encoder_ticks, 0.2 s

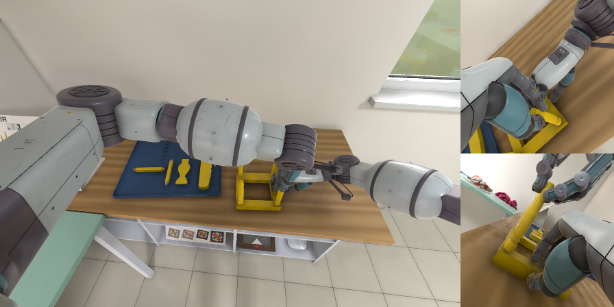R joints 80 52 -91 84 -21 52 69, 632 -141 35, -2 57 -82, -4 82 57, 18, tips 21 38 153, 30 77 154, 6 77 154. L joints 100 20 -96 115 50 -86 90, 567 -128 157, -16 4 -99, -98 14 17, 0, tips 20 -48 152, 35 -71 155, 8 -65 152. Torso joints 497. Base. Head 6 46. Camera 183 9 685, 69 7 -72, 10 -99 0
2960,2639,1010,3005,1815,2640,2839,18,21,38,153,30,77,154,6,77,154,3191,2274,955,3356,2614,1070,3068,0,20,-48,152,35,-71,155,8,-65,152,497,0,0,2048,2117,2572

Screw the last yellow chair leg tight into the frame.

2960,2635,1004,3000,1809,2639,2844,16,21,39,153,30,77,154,6,72,154,3211,2317,939,3350,2662,1251,2767,0,24,-62,147,32,-62,151,8,-63,152,497,0,0,2048,2116,2572
